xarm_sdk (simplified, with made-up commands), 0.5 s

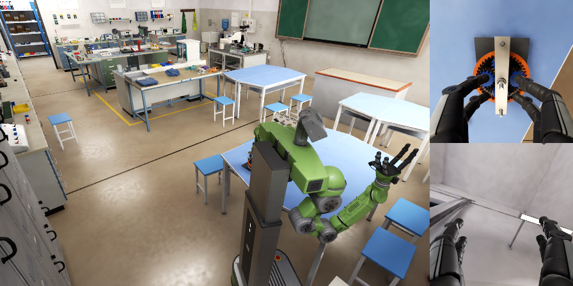R 325 -238 694, -9 -8 99, -99 -8 -9, 126, tips 18 -74 147, 18 74 147, -18 74 147, -18 -74 147. L 94 640 99, 0 -1 -100, -89 -45 0, 43, tips 19 30 147, 18 -29 147, -18 -29 147, -18 29 147. Base. Camera -581 -892 1233, 18 84 -51, 98 -20 0
right.set_servo_cartesian([324.7, -237.8, 693.5, -5.3, -4.4, 94.9])
right.set_gripper_position(850)
right.move_thumb(18.4, -73.9, 146.6)
right.move_index(18.4, 73.8, 146.7)
right.move_middle(-18.4, 73.8, 146.7)
right.move_ring(-18.4, -73.8, 146.7)
left.set_servo_cartesian([94.1, 640.3, 99.4, -180.0, -0.4, -63.0])
left.set_gripper_position(289)
left.move_thumb(18.6, 29.7, 147.1)
left.move_index(18.4, -29.2, 146.8)
left.move_middle(-18.4, -29.4, 146.9)
left.move_ring(-18.4, 29.3, 146.9)
base.move(0.0, 0.0, 0.0)

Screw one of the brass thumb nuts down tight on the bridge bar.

right.set_servo_cartesian([324.2, -237.8, 693.6, -5.2, -4.4, 94.9])
right.move_thumb(18.4, -73.8, 146.7)
right.move_index(18.4, 73.6, 146.7)
right.move_middle(-18.4, 73.6, 146.7)
right.move_ring(-18.4, -73.6, 146.7)
left.set_servo_cartesian([146.0, 617.2, 143.0, -180.0, -0.4, -62.6])
left.set_gripper_position(272)
left.move_thumb(18.6, 27.7, 147.1)
left.move_index(18.4, -28.7, 146.6)
left.move_middle(-18.4, -28.4, 147.0)
left.move_ring(-18.4, 28.7, 146.7)
base.move(0.1, 0.0, 0.0)
